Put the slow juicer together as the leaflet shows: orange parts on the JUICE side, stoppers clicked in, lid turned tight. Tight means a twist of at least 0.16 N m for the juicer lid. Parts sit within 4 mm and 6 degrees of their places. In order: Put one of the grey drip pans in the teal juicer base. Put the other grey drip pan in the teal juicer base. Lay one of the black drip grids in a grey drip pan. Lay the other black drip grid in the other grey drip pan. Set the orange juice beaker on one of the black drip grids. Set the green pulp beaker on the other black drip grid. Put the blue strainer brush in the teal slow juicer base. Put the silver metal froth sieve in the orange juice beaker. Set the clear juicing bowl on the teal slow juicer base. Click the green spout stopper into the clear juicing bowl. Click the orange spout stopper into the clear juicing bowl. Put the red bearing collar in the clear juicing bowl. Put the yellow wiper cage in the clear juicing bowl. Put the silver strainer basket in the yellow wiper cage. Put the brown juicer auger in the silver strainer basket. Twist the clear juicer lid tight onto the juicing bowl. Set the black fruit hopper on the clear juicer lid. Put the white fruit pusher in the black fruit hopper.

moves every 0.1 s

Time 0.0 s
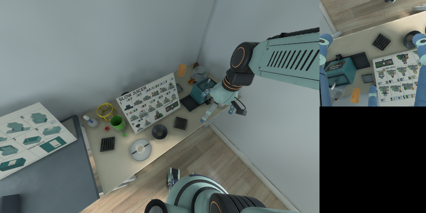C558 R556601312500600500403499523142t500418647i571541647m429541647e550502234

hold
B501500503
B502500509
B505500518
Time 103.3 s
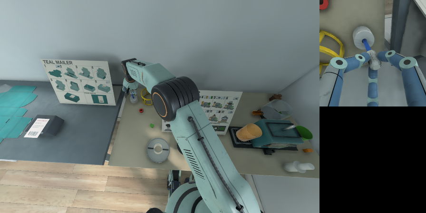C558 R445641374476595520427469561019t500485647i516509647m483510647e506556292

Rt500511493i484491490m515491491
R500499500t500512494m516492492
R500492500
R500484500m515492492
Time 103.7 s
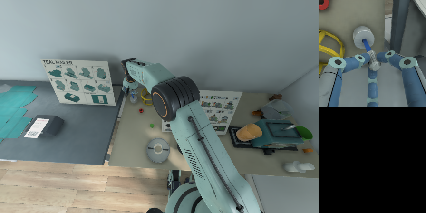C558 R445640374476595520427469561017t500486646i515508646m484509646e506556292

R500478500
R500473500
R504467498
R511460496499501500500
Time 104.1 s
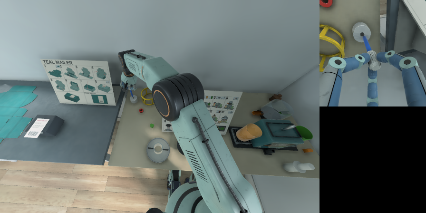C558 R446628373476595520427469560017t500486646i514508646m484509646e508551290

R521458491499503500500
R530460486499504499500
R535462484499504499500
R536462484499504499500
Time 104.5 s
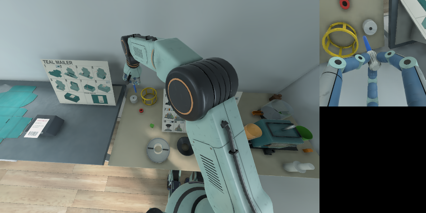C558 R458611368477595521430469564017t500486646i514508646m484509646e516535283

R536462484499504499500
R535463484499504499500
R535462484499504500500
R536462484499505500500
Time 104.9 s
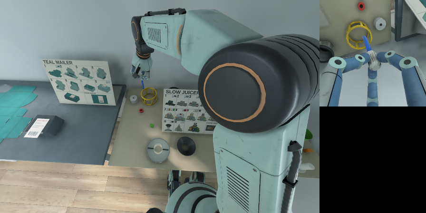C558 R474594361478595521434470569017t500486646i514508646m484509646e527521272

R536462484499505499500
R536462484499504499500
R535464484499504499500
R538465483499505499500
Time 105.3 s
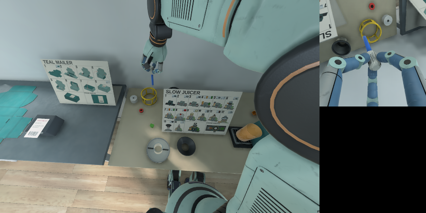C558 R489578353480595522439470573017t500486646i514508646m484509646e537513261

R541471481499505499500
R544481480499505499500
R547492479499506499500
R549501478499506499500
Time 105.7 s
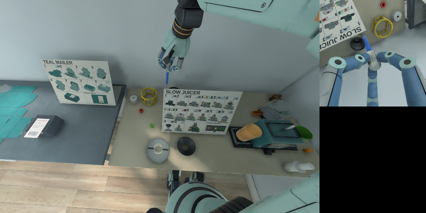C558 R509569344483596523445471578017t500486646i514508646m484509646e545506247

R549506478499506499500
R548509478499506499500i485493492m516493492
R548511477500506499500
R548511478500506499500
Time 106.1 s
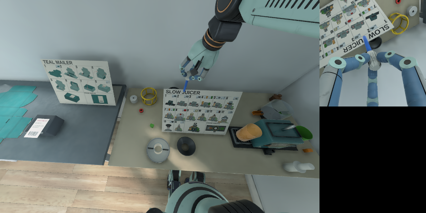C558 R530573334485596525452471583017t500486646i514508646m484509646e550503234

R549510478499506499500
R549510477499506499500
R548510478499506499500
R549511477499506499500
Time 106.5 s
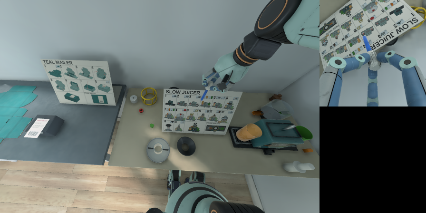C558 R551578324487596526460471587017t500486646i514508646m484509646e549501224

R549511477499506499500
R548511478500506499500
R548511478500506499500
R549511477499506499500
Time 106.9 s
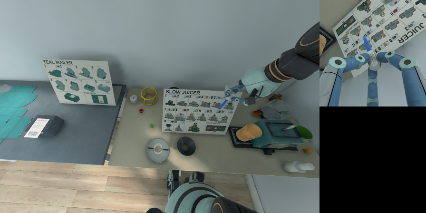C558 R572582314489596527467471590017t500486646i514508646m484509646e545501221

R549511477499506499500
R549511478500506499500
R549511478500506499500
R549511478500506499500
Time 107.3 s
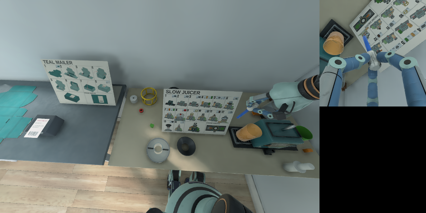C558 R594587304492596528475471592017t500486646i514508646m484509646e544502225

R549511478499506499500
R549511478499506499500
R549511478500506499500
R549511477500506499500
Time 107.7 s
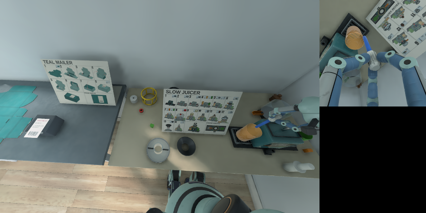C558 R615592294494596529484470594017t500486646i514508646m484509646e550503232

R548512477500506499500
R549512478500506499500
R549512478500506500500
R546511479500505500500
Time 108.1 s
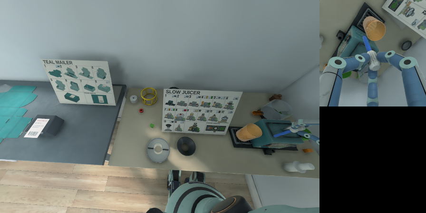C558 R636596284497595530492470595017t500486646i514508646m484509646e563505237

R529508487500503499500
R510503496
hold
hold
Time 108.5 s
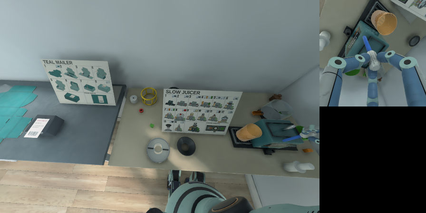C558 R643598281498595530494470595017t500486646i514508646m484509646e568506238

R518512492500503500500
R534525484500504500500
R532537485500503500500
R522546489500503500500
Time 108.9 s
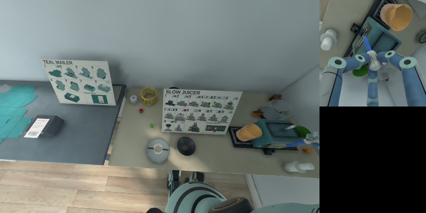C558 R653608276499595530498470595017t500486646i514508646m484509646e579510240

R514547493
R511543495500502499500
R508533496
R505523497t500510495i484493492m517493491
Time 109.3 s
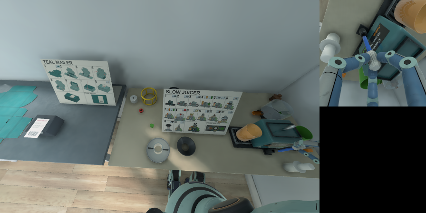C558 R659626273500595531501469595017t500486646i514508646m484509646e590516242

R502511498
hold
hold
hold
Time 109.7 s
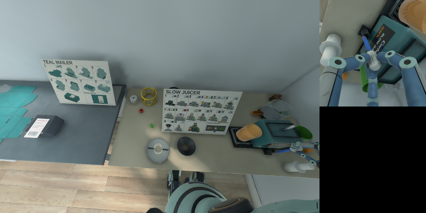C558 R660629273500595531501469595017t500486645i515508646m484509646e592517242

R500504505
R499507509
R499508507500501501500
R500508504
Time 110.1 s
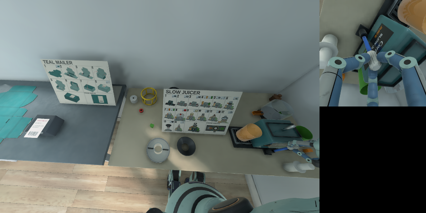C558 R659631275500595530502470595017t500486645i515508646m484509646e593518243

R500508501500500500500
R500507500
R500504500
R500502500
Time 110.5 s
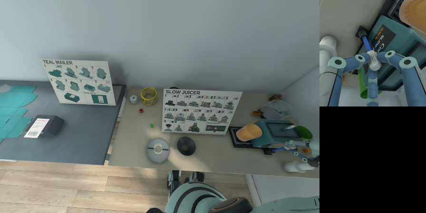C558 R660634276500595530502470595017t500486645i515508646m484509646e595519244

hold
hold
R500505500
R500510500
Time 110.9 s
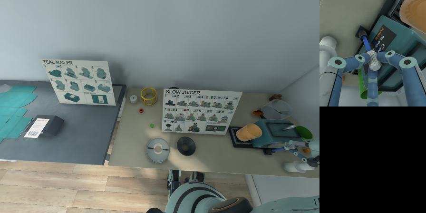C558 R660635276500595530502470595017t500486645i515508646m484509646e595520244

R500513500
R500515500
R500513500
R500509500
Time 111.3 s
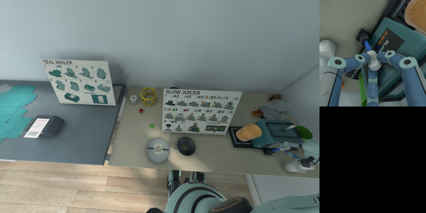C558 R660641276500595530502470595017t500486645i515508646m484509646e598522245

R499505500
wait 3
Rt500505498i491497496m509496496
Rt500499500i499500500m501500500
Rt500498500i502501500m498501500
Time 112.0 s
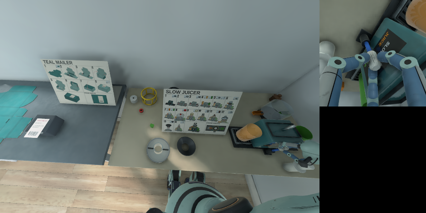C558 R660642276500595530502470595019t500485646i516509646m483510646e599523246

Rt500496500i503502500m497502500
Rt500492500i505503500m495503500
Ri505503500m494504500
Rt500495501i503502500m493504501
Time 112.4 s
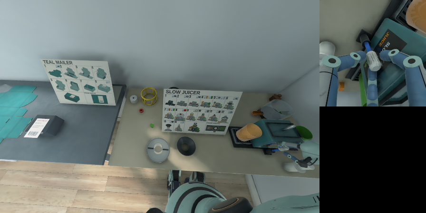C558 R659642276500595530502470595030t500477646i521512646m480511645e599523246

Rm494505501
R501497500m495505502
R501492501m495506502
R500485501
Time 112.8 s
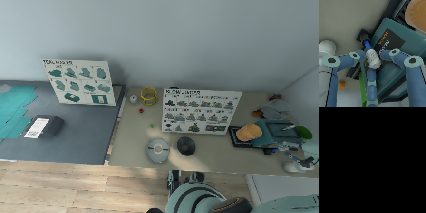C558 R659640276500595530502470595035t500476647i521512646m475512647e598522245

R500479501m498506501
R500478501
R500483501m500504501
R501489501m501502500
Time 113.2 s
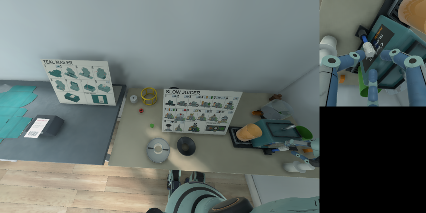C558 R659632276500595530502470595037t500476647i521512646m474516647e594519244

Rm502500500
Rm503497499
Rm504496499
hold
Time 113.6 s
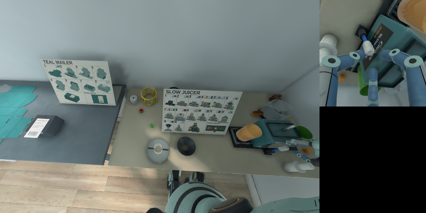C558 R660632276500595530502470595034t500476647i521512646m477514647e594518244

R500496502500499500500t500487500i511506500m491504500
R500489505499498499500t500475500i521512500m480511500
R499479512499495498500t500469500i527516500m473515500
R498469520498492498500
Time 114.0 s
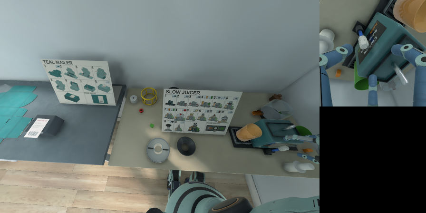C558 R659625279500596529496471596085t500448647i543525647m457525647e591517244

R497463527497489497500
R497461533496486496500
R496467538496484496500
R496477542496483496500i501500500
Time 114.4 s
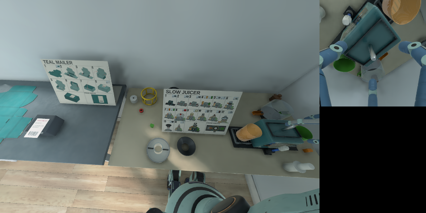C558 R658609294500597523473478594099t500442647i550529646m450529647e585515247

R496487543495483497500
R496494542495482497500
R496503543496482497500
R495516543496482497500
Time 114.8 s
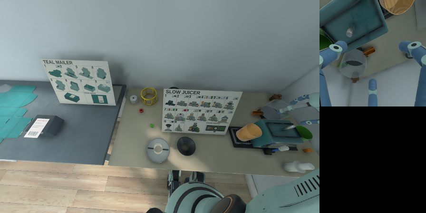C558 R656609313499599515448487584100t500442647i550529646m450529647e587520256

R495528540496483497500
R496536538497483497500
R496540533497486498500
R496541527497489499500
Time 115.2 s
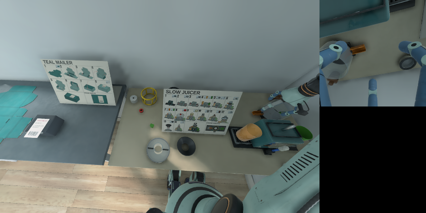C558 R654625328500600509429494571100t500442647i550529646m450529647e593531268

R498536519499492499500
R499527510500495499500
R499516503
R500507501
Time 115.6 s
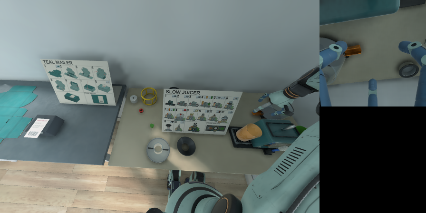C558 R654635332500600508425495566100t500442647i550529646m450529647e595539274

R500502500
hold
hold
B500498502
B500494509
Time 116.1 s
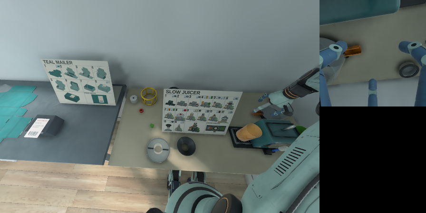C558 R654635333500600508425495566100t500442647i550529646m450529647e596539274

B500488518
B499482527
B499477535
B500472542
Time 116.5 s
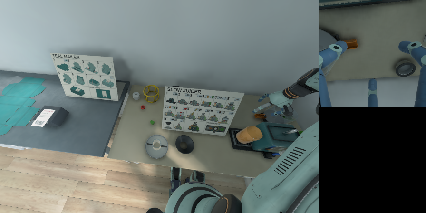C558 R654635333500600508425495566100t500442647i550529646m450529647e596539274

B500469547
B500467550
B500466552
B500466552
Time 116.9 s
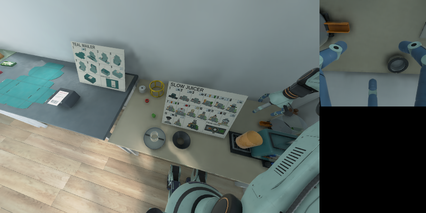C558 R654635333500600508425495566100t500442647i550529646m450529647e595539274

B500466552
B499469548
B499472542
B500477535
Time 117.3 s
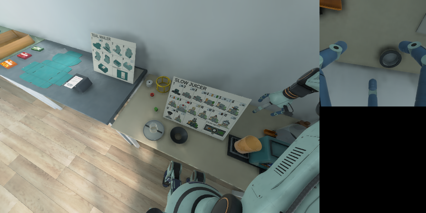C558 R653635333500600508425495566100t500442647i550529646m450529647e595539274

B500482527
B500488519
B500494510
hold
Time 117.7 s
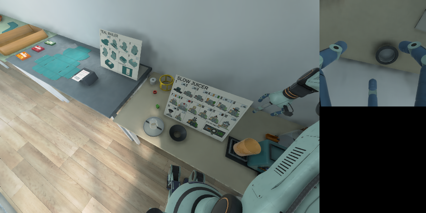C558 R653635333500600508425495566100t500442647i550529646m450529647e595539274

hold
hold
hold
hold
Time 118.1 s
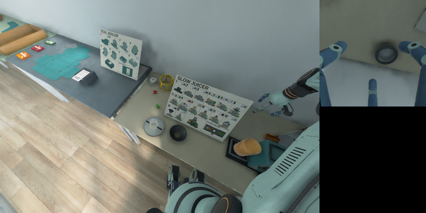C558 R654635333500600508425495566100t500442647i550529646m450529647e595539274

hold
R497506506499498500500
R494513513498495500500
R490522522498491499500
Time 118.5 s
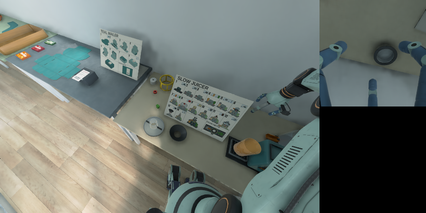C558 R652638335500600506423496564100t500442647i550529646m450529647e596541276

R487528529497488499500
R485532532496486500500
R486531532497487500500
R489524525498490499500
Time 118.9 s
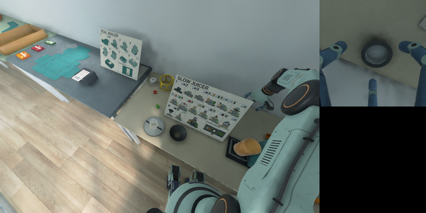C558 R647651348499600501412499548100t500442647i550529646m450529647e596555286

R492516516499493499500
R496508508
hold
hold
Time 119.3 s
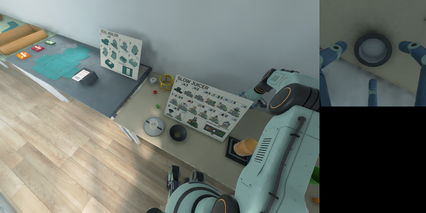C558 R644655353500600500409500542100t500442647i550529646m450529647e596561289

hold
R500505499
R500510498500500501500
R500514498
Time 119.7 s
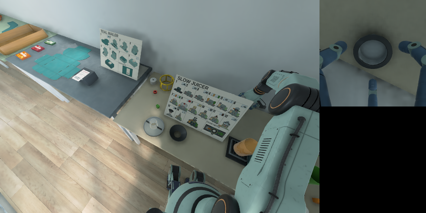C558 R644657352500600500409500542100t500442647i550529646m450529647e596561289

R501515499
R500514500
R500511500
R500506500
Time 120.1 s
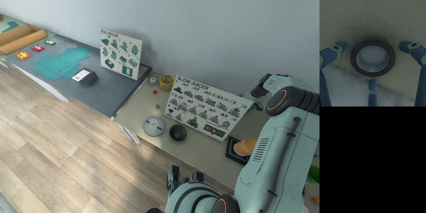C558 R645663352499600500409499542100t500442647i550529646m450529647e597565290

hold
hold
Rt500506500i495497500m505497500
Rt500512500i489494500m510494500
Ri489494500m510494500
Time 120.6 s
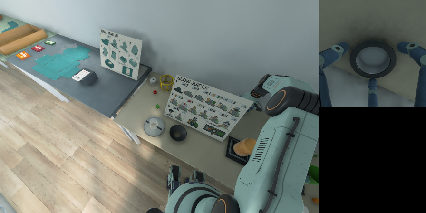C558 R645664352499600500409499542089t500448647i546526646m454526647e597565290

Rt500507500i490494500m510494500
Rt500499500i499499500m501500500
Rt500503499i495497499m505498499
Rt500507499i491495499m509495499
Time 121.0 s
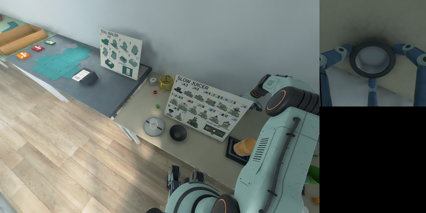C558 R645663352499600500409499542081t500451647i542524647m458524647e597565290

Rt500510498i488494498m512493498
R500499499t500509499
R500493498500501500500
R500485496500503500500
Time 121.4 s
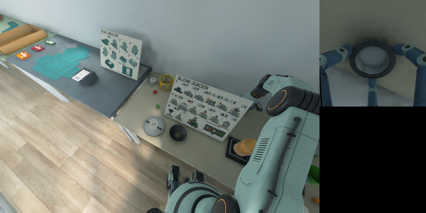C558 R645662352499600500410499543078t500453646i541523646m459524646e597564290

R501478488500507500500
R502474479500512500500
R500469471500516500500
R497468466499518500500
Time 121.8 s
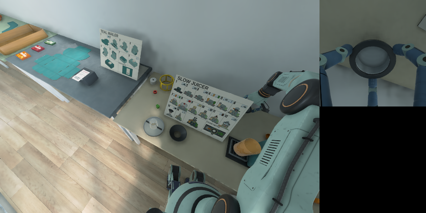C558 R645651343500600501418499557078t500453646i541523646m459524646e595551284

R494467462499518500500
R490468460499518500500
R486470458499517501500
R482473458499515501500
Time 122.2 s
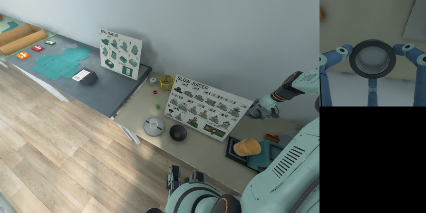C558 R640638326500600501436500577078t500453646i541523646m459524646e588532272

R480475458499513500500
R477476457499513500500
R475478457499513501500
R474481457499512501500
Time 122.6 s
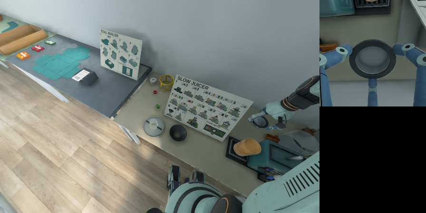C558 R631628307500600501453500588078t500453646i541523646m459524646e578517259

R472485457499511501500
R470491457499511501500
R471498461499510501500
R474503465499509500500
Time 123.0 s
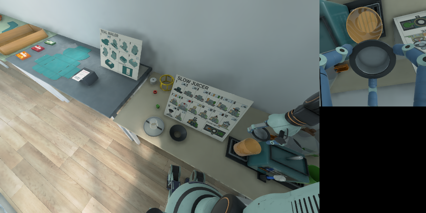C558 R618624289500600501469499595078t500453646i541523646m459524646e566508246

R481506474499507500500
R487507483499504501500
R494505492499502501500
hold
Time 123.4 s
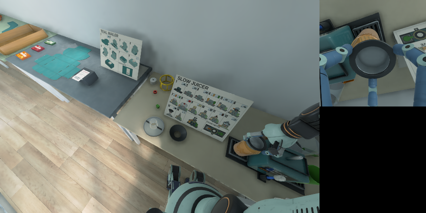C558 R612626280500600500476500597078t500453646i541523646m459524646e561506242

hold
R504504499
R507508497
R508510497
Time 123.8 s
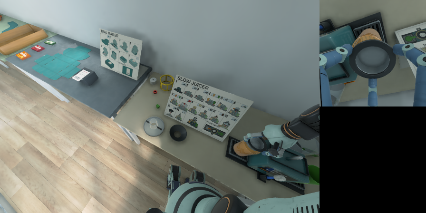C558 R613628280500600500476500597078t500453646i541523646m459524646e563506243

R506511497
R503510499
R501510499
R500511500
